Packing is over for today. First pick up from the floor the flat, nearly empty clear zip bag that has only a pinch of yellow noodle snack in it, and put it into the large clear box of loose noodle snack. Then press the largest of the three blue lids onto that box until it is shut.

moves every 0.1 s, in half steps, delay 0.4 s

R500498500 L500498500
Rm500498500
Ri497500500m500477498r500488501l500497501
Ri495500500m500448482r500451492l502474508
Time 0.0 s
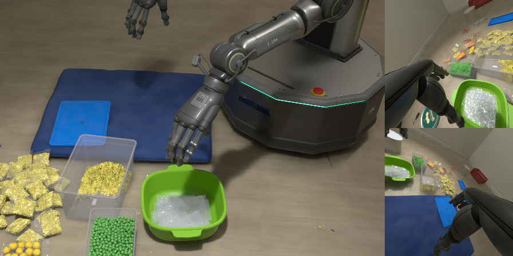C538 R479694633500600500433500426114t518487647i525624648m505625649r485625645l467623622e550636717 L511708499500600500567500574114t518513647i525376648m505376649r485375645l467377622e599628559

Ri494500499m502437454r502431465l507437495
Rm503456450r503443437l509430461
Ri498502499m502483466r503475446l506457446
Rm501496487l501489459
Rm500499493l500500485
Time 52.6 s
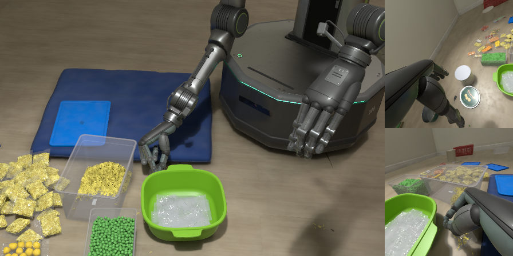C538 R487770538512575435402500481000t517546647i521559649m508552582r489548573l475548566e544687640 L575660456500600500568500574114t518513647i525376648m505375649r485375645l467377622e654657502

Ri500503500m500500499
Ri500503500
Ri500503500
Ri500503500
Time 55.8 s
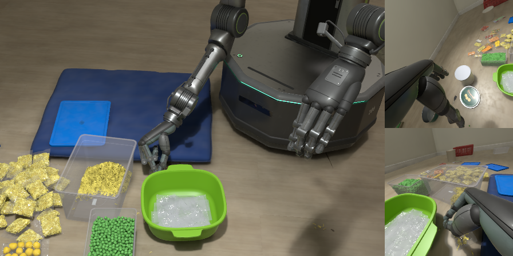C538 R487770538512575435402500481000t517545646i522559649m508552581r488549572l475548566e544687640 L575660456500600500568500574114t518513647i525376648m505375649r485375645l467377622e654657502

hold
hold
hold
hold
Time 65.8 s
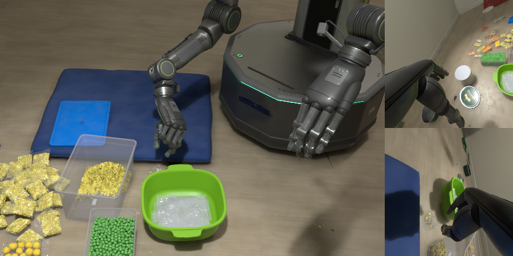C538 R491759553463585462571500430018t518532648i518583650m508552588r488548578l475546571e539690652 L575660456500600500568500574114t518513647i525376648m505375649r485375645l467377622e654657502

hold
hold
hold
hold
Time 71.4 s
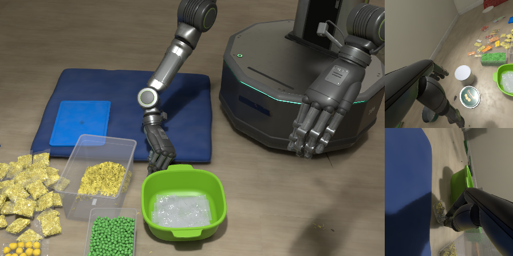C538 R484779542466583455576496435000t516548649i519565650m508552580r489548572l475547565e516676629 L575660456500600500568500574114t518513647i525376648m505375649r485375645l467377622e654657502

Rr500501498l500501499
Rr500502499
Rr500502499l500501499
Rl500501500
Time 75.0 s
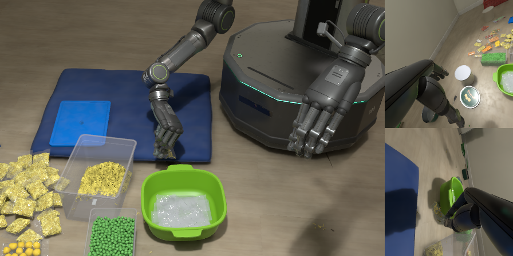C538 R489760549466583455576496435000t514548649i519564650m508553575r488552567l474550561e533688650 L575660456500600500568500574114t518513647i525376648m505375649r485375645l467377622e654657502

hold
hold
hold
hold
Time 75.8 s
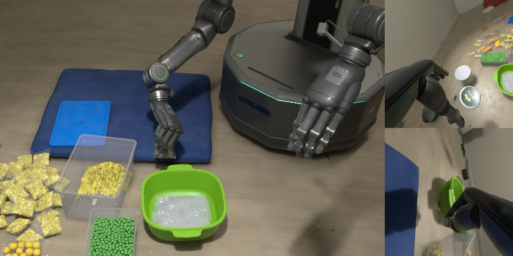C538 R489760549466583455576496435000t514548649i519564650m508553575r488552567l474550561e533688650 L575660456500600500568500574114t518513647i525376648m505375649r485375645l467377622e654657502

hold
hold
hold
hold
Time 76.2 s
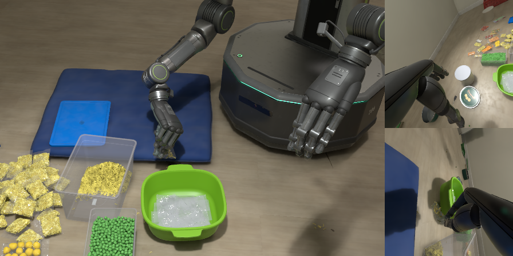C538 R489760549466583455576496435000t514548649i519564650m508553575r488552567l474550561e533688650 L575660456500600500568500574114t518513647i525376648m505375649r485375645l467377622e654657502

hold
hold
hold
hold
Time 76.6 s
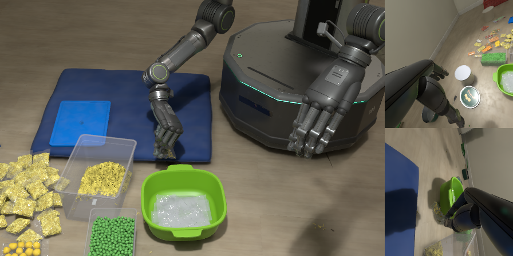C538 R489760549466583455576496435000t514548649i519564650m508553575r488552567l474550561e533688650 L575660456500600500568500574114t518513647i525376648m505375649r485375645l467377622e654657502

hold
hold
hold
hold
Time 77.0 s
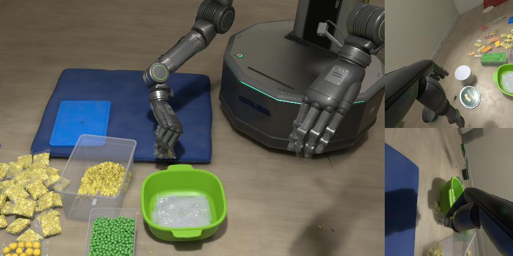C538 R489760549466583455576496435000t514548649i519564650m508553575r488552567l474550561e533688650 L575660456500600500568500574114t518513647i525376648m505375649r485375645l467377622e654657502

hold
hold
hold
hold
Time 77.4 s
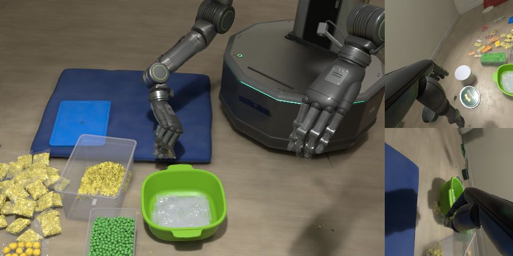C538 R489760549466583455576496435000t514548649i519564650m508553575r488552567l474550561e533688650 L575660456500600500568500574114t518513647i525376648m505375649r485375645l467377622e654657502

hold
hold
hold
hold
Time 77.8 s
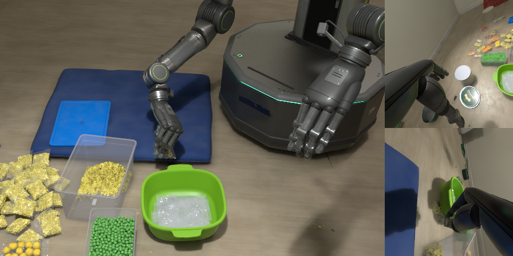C538 R489760549466583455576496435000t514548649i519564650m508553575r488552567l474550561e533688650 L575660456500600500568500574114t518513647i525376648m505375649r485375645l467377622e654657502

hold
hold
hold
hold
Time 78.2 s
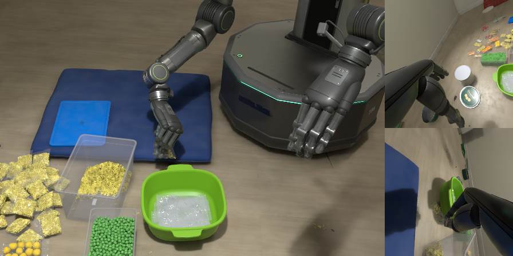C538 R489760549466583455576496435000t514548649i519564650m508553575r488552567l474550561e533688650 L575660456500600500568500574114t518513647i525376648m505375649r485375645l467377622e654657502

hold
hold
hold
hold
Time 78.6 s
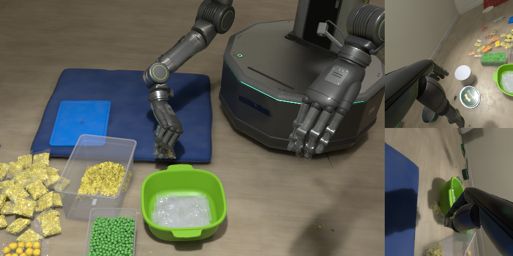C538 R489760549466583455576496435000t514548649i519564650m508553575r488552567l474550561e533688650 L575660456500600500568500574114t518513647i525376648m505375649r485375645l467377622e654657502

hold
hold
hold
hold
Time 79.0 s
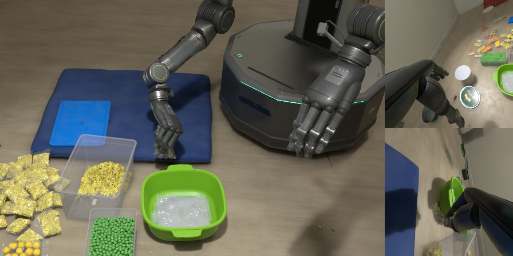C538 R489760549466583455576496435000t514548649i519564650m508553575r488552567l474550561e533688650 L575660456500600500568500574114t518513647i525376648m505375649r485375645l467377622e654657502

hold
hold
hold
hold
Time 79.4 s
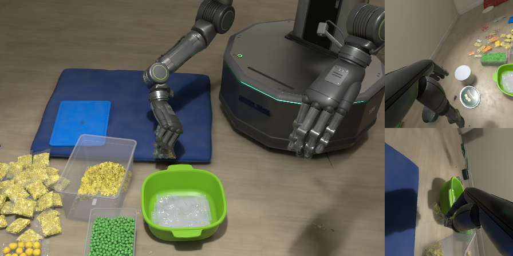C538 R489760549466583455576496435000t514548649i519564650m508553575r488552567l474550561e533688650 L575660456500600500568500574114t518513647i525376648m505375649r485375645l467377622e654657502

hold
hold
hold
hold
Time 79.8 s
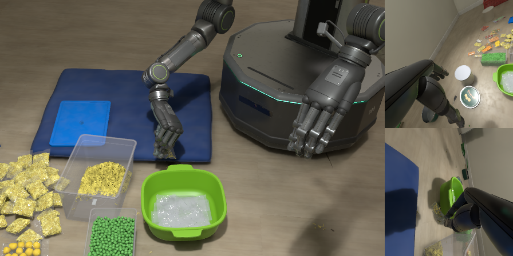C538 R489760549466583455576496435000t514548649i519564650m508553575r488552567l474550561e533688650 L575660456500600500568500574114t518513647i525376648m505375649r485375645l467377622e654657502

R498484501
R497470499
R495448498
R494430496
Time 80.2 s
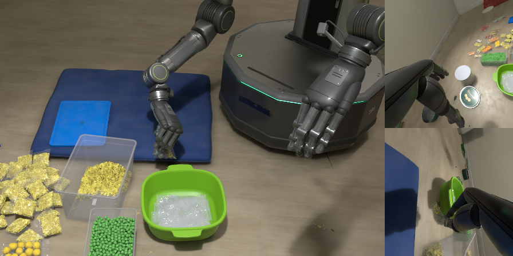C538 R489760549466583455576496435000t514548649i519564650m508553575r488552567l474550561e533688650 L575660456500600500568500574114t518513647i525376648m505375649r485375645l467377622e654657502

R490408494
R484394490
R469390480
R453398470
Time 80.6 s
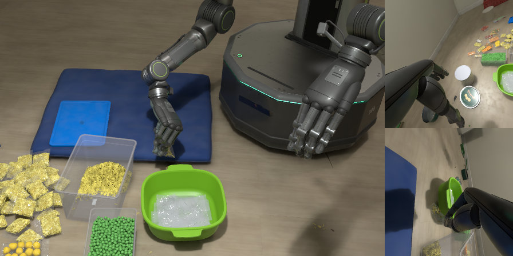C538 R489758549466583455576496435000t514548649i519564650m508553575r488552567l474550561e533688650 L575660456500600500568500574114t518513647i525376648m505375649r485375645l467377622e654657502

R436414459
R422432450
R410450443
R404468439
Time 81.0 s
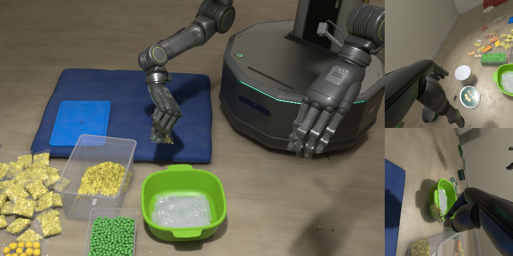C538 R487741548466583455576496435000t514548649i519564650m508553575r488552567l474550561e533688651 L575660456500600500568500574114t518513647i525376648m505375649r485375645l467377622e654657502

R399482440500504500500
R397494440500508500500
R398506442500512500500
R400514446498514501500
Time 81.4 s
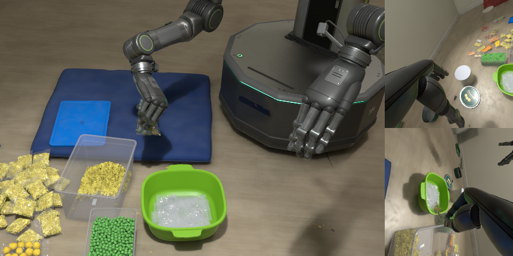C538 R475729540466583455576496435000t514548649i519564650m508553575r488552567l474550561e520683645 L575660456500600500568500574114t518513647i525376648m505375649r485375645l467377622e654657502

R410518452498514501500
R421516460498512501500
R441512468
R454508476501506502500
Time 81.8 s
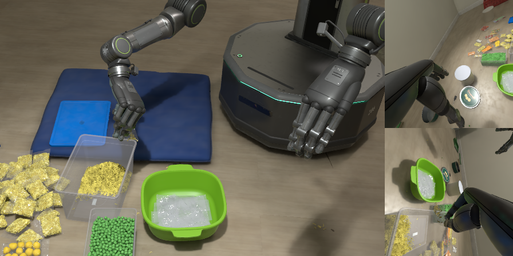C538 R459728530465583457574496433000t514547649i519564650m508553575r488552567l474550561e505673634 L575660456500600500568500574114t518513647i525376648m505375649r485375645l467377622e654657502

R473506487
R486502494501504502500
hold
hold
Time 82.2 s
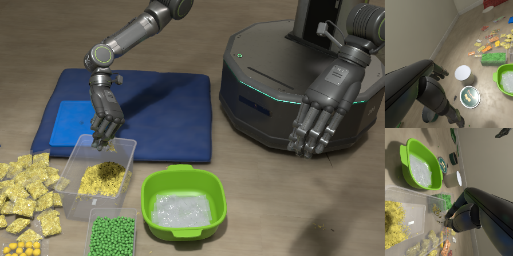C538 R445731522463583459569495428000t514547649i519564650m508553575r488552567l474550561e495661622 L575660456500600500568500574114t518513647i525376648m505375649r485375645l467377622e654657502

R503496501
hold
hold
hold
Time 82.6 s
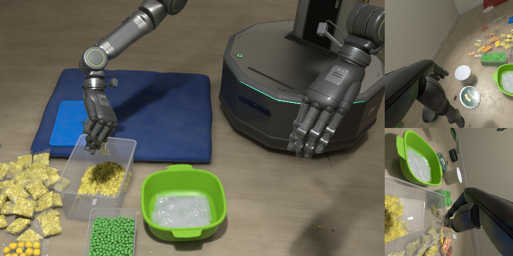C538 R442732520462583460568496427000t514547649i519564650m508553575r488552567l474550561e492655617 L575660456500600500568500574114t518513647i525376648m505375649r485375645l467377622e654657502

hold
hold
hold
R501500502 L501500502
